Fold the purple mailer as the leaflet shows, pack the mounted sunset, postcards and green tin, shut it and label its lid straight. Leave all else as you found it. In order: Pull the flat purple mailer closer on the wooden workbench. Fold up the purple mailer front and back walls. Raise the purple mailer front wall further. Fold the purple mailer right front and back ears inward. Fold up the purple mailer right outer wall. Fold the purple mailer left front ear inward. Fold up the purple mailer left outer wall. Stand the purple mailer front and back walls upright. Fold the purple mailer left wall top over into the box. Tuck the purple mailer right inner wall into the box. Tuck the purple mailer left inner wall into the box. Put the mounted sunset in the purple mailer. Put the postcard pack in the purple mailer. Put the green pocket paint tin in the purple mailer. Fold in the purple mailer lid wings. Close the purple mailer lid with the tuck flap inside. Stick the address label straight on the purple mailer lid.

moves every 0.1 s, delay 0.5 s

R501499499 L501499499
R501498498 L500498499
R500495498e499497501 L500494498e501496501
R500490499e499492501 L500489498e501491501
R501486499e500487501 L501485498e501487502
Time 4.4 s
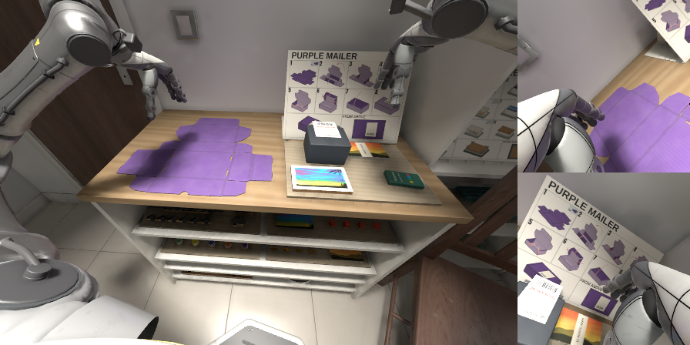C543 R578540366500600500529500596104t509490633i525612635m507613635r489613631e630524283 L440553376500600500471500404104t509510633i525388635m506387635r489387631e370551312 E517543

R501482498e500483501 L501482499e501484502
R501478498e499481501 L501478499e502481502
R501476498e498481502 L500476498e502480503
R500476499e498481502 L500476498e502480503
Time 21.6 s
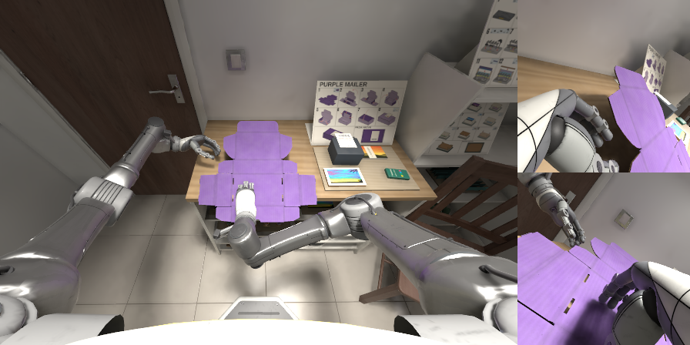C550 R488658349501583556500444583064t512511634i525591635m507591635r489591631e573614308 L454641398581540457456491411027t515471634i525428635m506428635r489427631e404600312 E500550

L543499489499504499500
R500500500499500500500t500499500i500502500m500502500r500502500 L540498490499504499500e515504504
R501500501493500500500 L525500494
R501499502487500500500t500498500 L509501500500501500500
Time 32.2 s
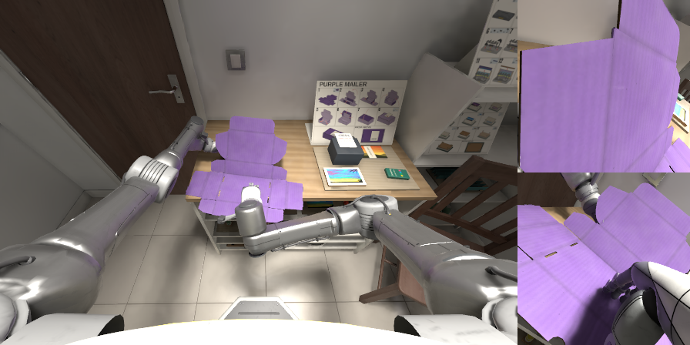C550 R492659344500599513500487599104t509488632i525612635m506612634r489613632e581613309 L483652398568548444444485418026t515471634i525428635m506428635r489427631e432597323 E500550

Rm504498502 L503494470508492509500t499505501e471532459
Rm504497502 L503498471509491507500t499506501e476527461
Rt501504501m503497502 L501500479507493504500
Rt501505501m502496502 L500502487505496503500t499508501
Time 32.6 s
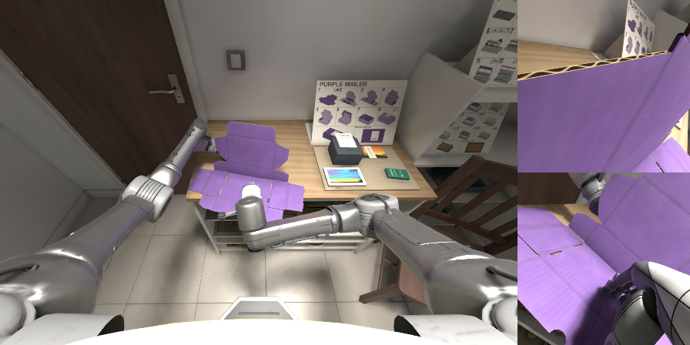C550 R492659345500599513500487599104t509488632i525612635m504614634r489613632e581613308 L487650392566549443443484420024t515468634i525428635m506428635r489427631e427607316 E500550

L500504491504497503500t499508501
Rt501506501m502495501 L500503491504497503500t499508501
Lt499508501
Rt501505501m502495501 Lt498510502
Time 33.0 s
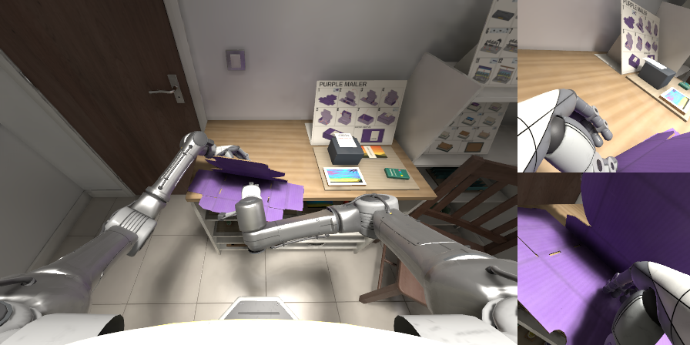C550 R492660345500599513500487599104t509489632i525612635m507615635r489613632e581613309 L488648382564563457453488413023t516467633i525428635m506428635r489427631e414620299 E500550

L500502498t498511502
Rm502494501 Lt498512502
Rm502493501 Lt498513502
Lt497514502
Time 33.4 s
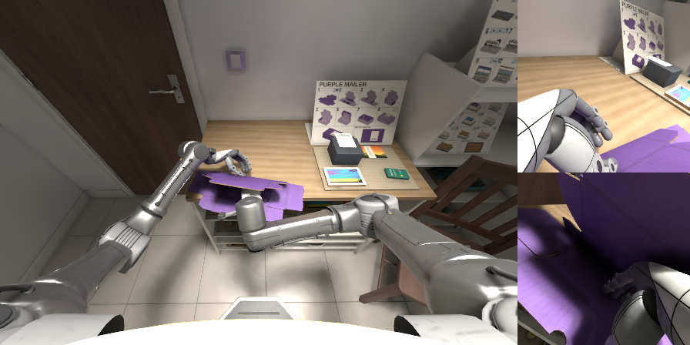C550 R492659345500599513500487599104t509489632i525612635m507614636r489613632e581613309 L488649378564569465459493409023t516467633i525428635m506428635r489427631e412625292 E500550

Lt497515503
Rm501492501
Lt497516503
Rm501491502 Lt497517502
hold
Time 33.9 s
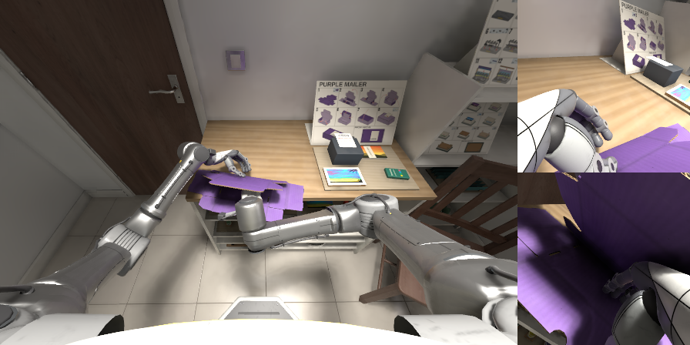C550 R492660345500599513500487599104t509490632i525612635m507615635r489613632e581613309 L488649378564569466459493409023t516467633i525428635m506428635r489427631e412625291 E500550

Rm502490502 Lt497518501
hold
Lt497519501
Rm501490502 Lt497518502
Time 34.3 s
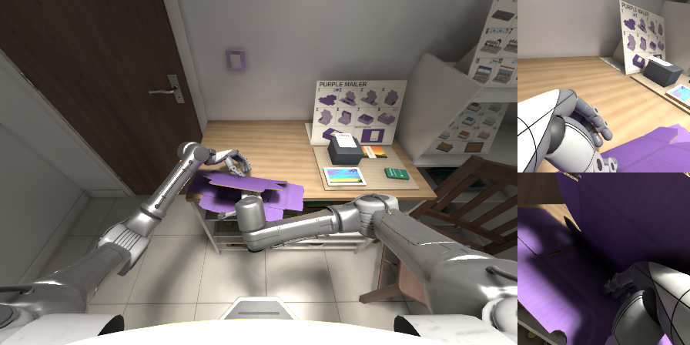C550 R492660345500599513500487599104t509489632i525612635m506615635r489613632e581613309 L488649378564569466459493409023t516468634i525428635m506428635r489427631e412625291 E500550

Rm501489502 Lt497518502
Lt497518502
Lt497519502
hold
Rm500488502
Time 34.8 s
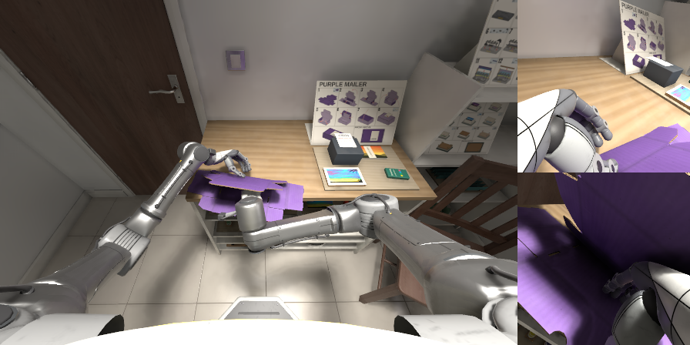C550 R492660345500599513500487599104t509489632i525612635m507614635r489613632e581613309 L488649378564569466459493409025t515469634i525428635m506428635r489427631e412625291 E500550

hold
hold
Lt497519501
hold
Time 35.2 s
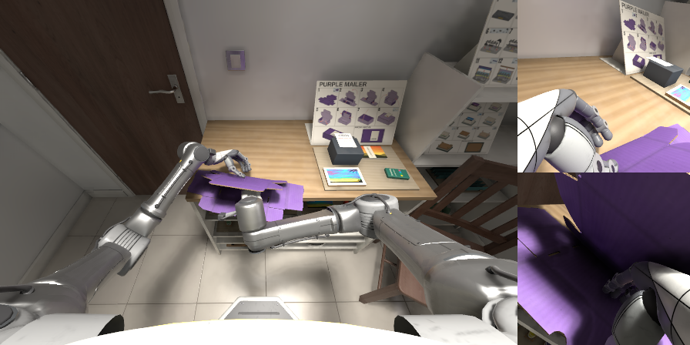C550 R492660345500599513500487599104t509489632i525612635m507614635r489613632e581613309 L488649378564569466459493409026t515470634i525428635m506428635r489427631e412625291 E500550

Rm500487502
hold
Lt497519502
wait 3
Rm500486502
hold
hold
Lt497519501
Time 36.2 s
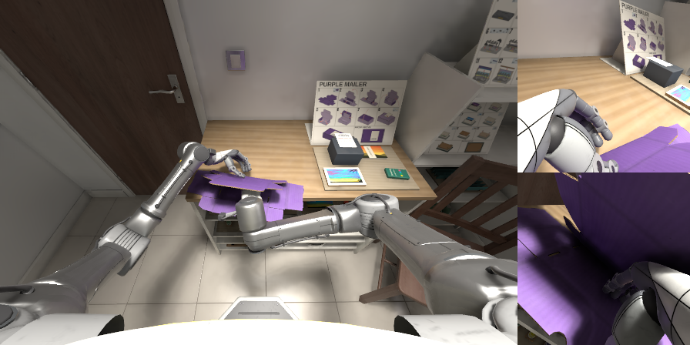C550 R492660345500599513499487599104t509489632i525612635m507614635r489613632e581613309 L488648378564569466459493409026t515471634i525428635m506428635r489427631e412625291 E500550

hold
hold
hold
Rm500485502
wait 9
Rm500484502 Lt497518501
hold
hold
Lt497518501
hold
hold
hold
hold
Lt497517501
hold
hold
hold
hold
Lt497516502
hold
hold
Lt497516502
hold
hold
Rm500485502 Lt497515502
hold
hold
hold
hold
hold
hold
hold
hold
Rm501486502 Lt497516501
hold
hold
hold
hold
hold
hold
hold
Rm500486501
hold
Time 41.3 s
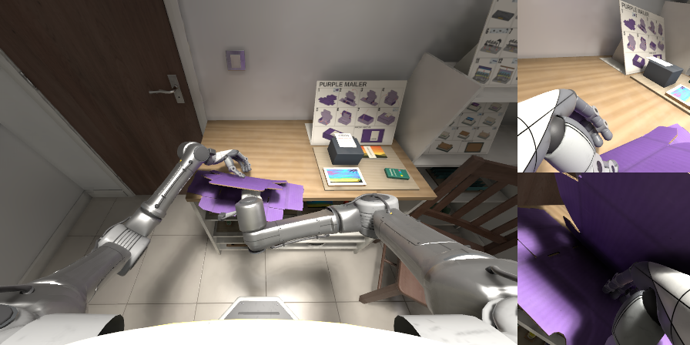C550 R492659345500599513499487599104t509488632i525612635m507612635r489613632e581613309 L488649378564569466459493409026t515470634i525428635m506428635r489427631e412625291 E500550

hold
hold
hold
hold
hold
Rm500488502
Lt497515501
hold
hold
hold
Rm500489502
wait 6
Rm500490501 Lt497515502
hold
hold
Lt497514502
Rm500491502
hold
L500502499499500500500
L500500508496505497500
L498498518493511494500
L492498525492512494500
L488499527493511494500t499504500
L485501526495509495500t500500499
Rm500491502 L482503524497508498500t501497499
L479504521501506501500t501495499
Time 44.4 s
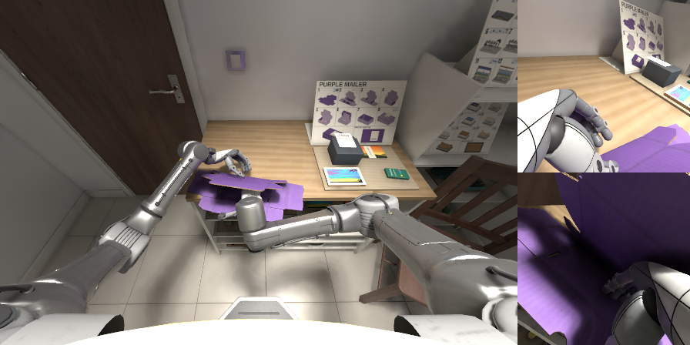C550 R492659345500599513499487599104t509489632i525612635m507612635r489613632e581613309 L488648380564567462456492411030t514474635i525428635m506428635r489427631e412623295 E500550

L477502517504504503500t501492499
L475500513508503505500t501492499
L474498510511502507500
L474497507514502508500
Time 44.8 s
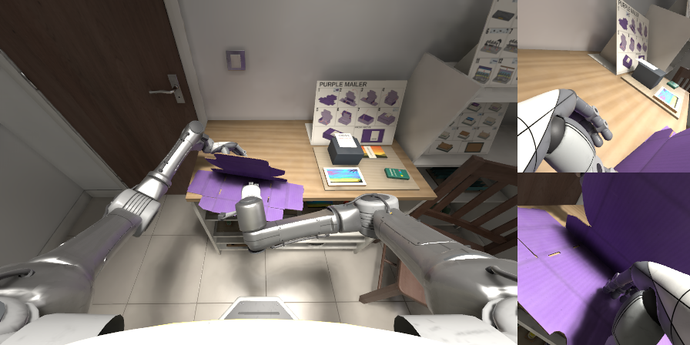C550 R492659345500599513499487599104t509489632i525612635m506612635r489613632e581613309 L483648390562556445441487421038t513482636i525428635m506428635r489427631e420609312 E500550

Rm499491501 L478495503514503507500
L488496500509502504500t500499500
Rm500491501 L497498499
hold
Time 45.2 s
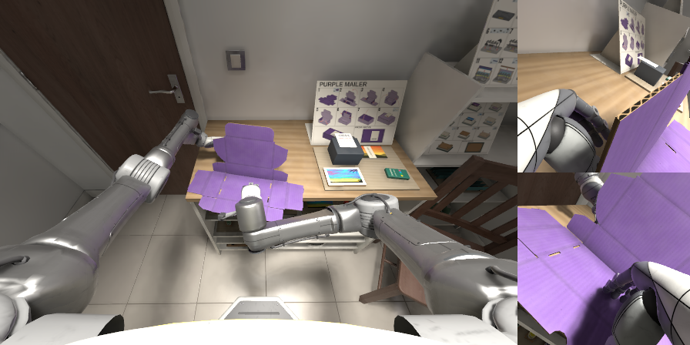C550 R492659345500599513499487599104t509489632i525612635m507613636r489613632e581613309 L473649398557560443435490425030t514474634i525428635m506428635r489427631e427592325 E500550

L501499499
hold
hold
hold
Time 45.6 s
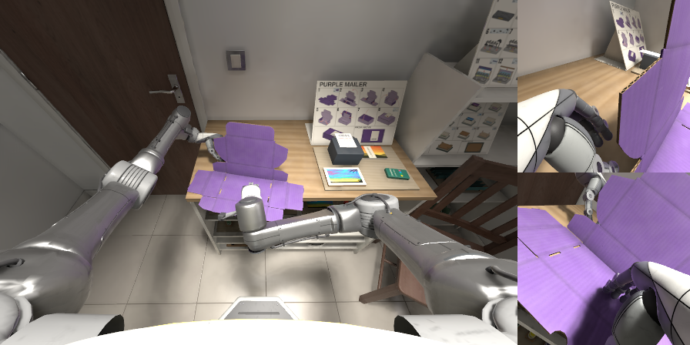C550 R492659345500599513499487599104t509490632i525612635m506613635r489613632e581613309 L464649401549574454433497426027t515472634i525428635m506428635r489427631e419596321 E500550

hold
hold
hold
hold
hold
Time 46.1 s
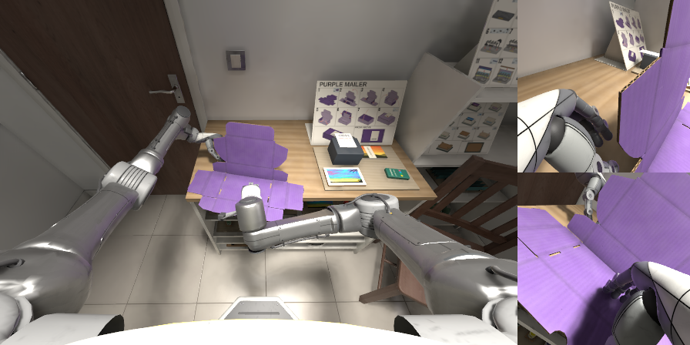C550 R492659345500599513499487599104t509490632i525612635m506613635r489613632e581613309 L463649401549574454433497426027t515471634i525428635m506428635r489427631e419596321 E500550

hold
Rm500490502
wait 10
Rm500490501
hold
hold
L496500498505502501500
L489501496512504502500
Rm500490502 L485501495517505502500
L484502495518506502500
L485503496517506501500
L487503496517506500500
L489503495517507499500
L491502495517507498500
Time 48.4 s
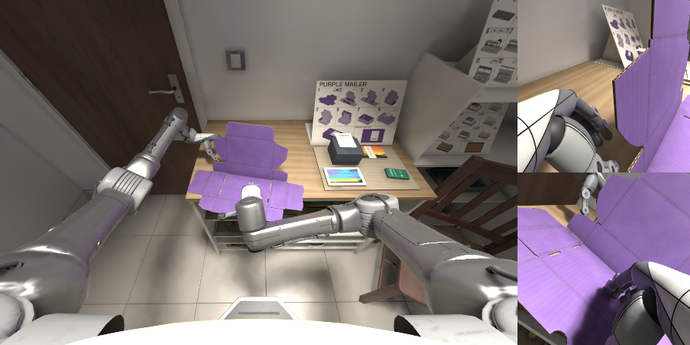C550 R492659345500599513499487599104t509490632i525612635m506613635r489613632e581613309 L460650401545580461430505428027t515471634i525428635m506428635r489427631e416598319 E500550

Rm500489502 L494502495517507497500
L495502495516507496500
L497502495516508495500
L499502495516508494500
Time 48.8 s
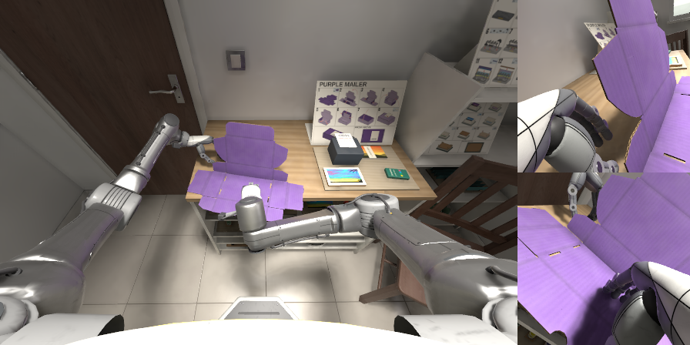C550 R492659345500599513499487599104t509490632i525612635m506613635r489613632e581613309 L453651400542589480424522439027t515471634i525428635m506428635r489427631e408605311 E500550

L499503495515508494500
L499502495515509494500
L498501487512503495500
L496499475505493497500e482526459
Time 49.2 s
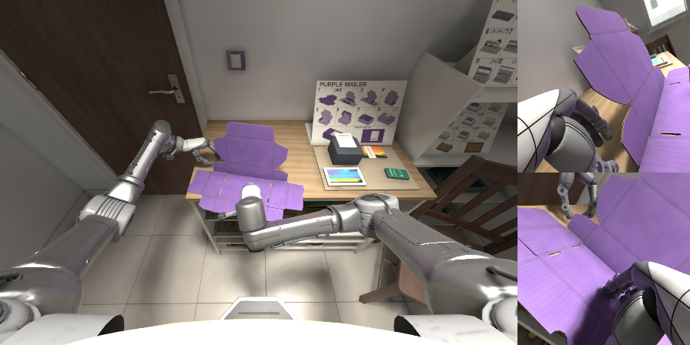C550 R492659345500599513499487599104t509490632i525612635m506613635r489613632e581613309 L450652399545589499420540456027t515471634i525428635m506428635r489427631e405609306 E500550

L497497466501487499500
L503495464499485501500
Rm501489502 L511495466497485504500
L520496469497485505500
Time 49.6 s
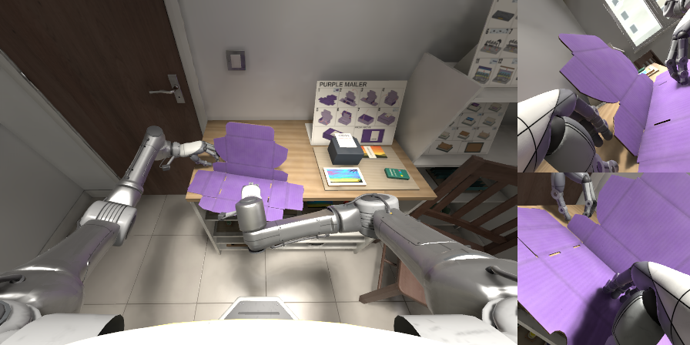C550 R492659345500599513499487599104t509489632i525612635m506613635r489613632e581613309 L450653398554583514420555477027t515471634i525428635m506428635r489427631e406612303 E500550

L527497474498486504500
L532498480499487501500
L524493487499493501500i501498500
L509487494498503503500
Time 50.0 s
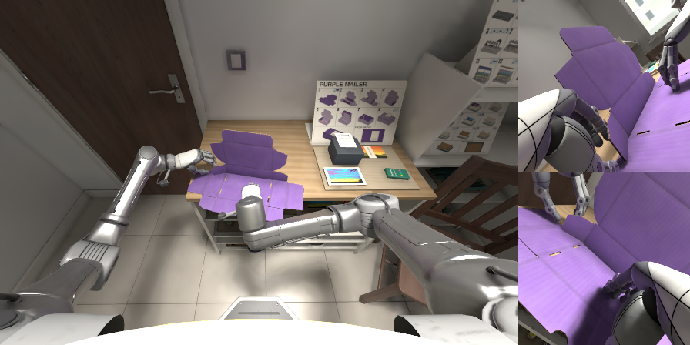C550 R492659345500599513499487599104t509490632i525612635m506613635r489613632e581613309 L450652384549584525425555462027t515471634i524428635m506428635r489427631e398624282 E500550

Rm500489501 L499484498497510505500
L495483499496512505500i501499501
L495482498496512505500
L496482498496511505500
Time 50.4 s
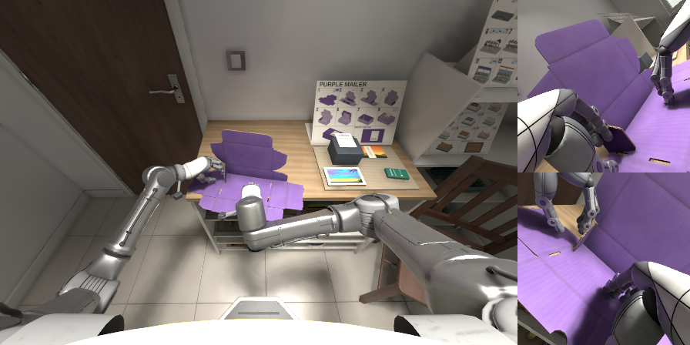C550 R492659345500599513500487599104t509490632i525612635m507613635r489613632e581613309 L460650375539587531431549446027t515471634i525429635m506428635r489427631e400633265 E500550

L497487498497508504500i499501499
L499493499
hold
L501499500
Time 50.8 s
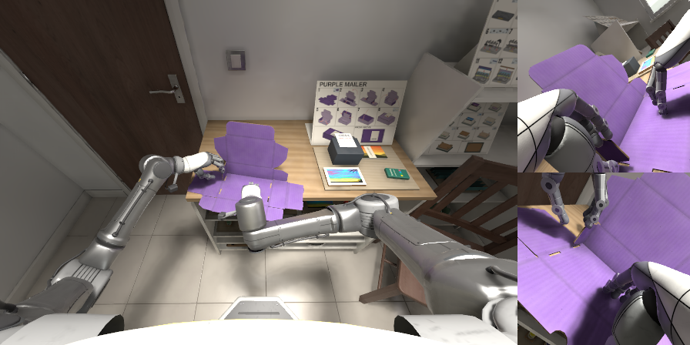C550 R492659345500599513500487599104t509490632i525612635m507613635r489613632e581613309 L458643373536591521420541456027t515471634i526427636m506428635r489427631e393625273 E500550

hold
hold
hold
L502501501
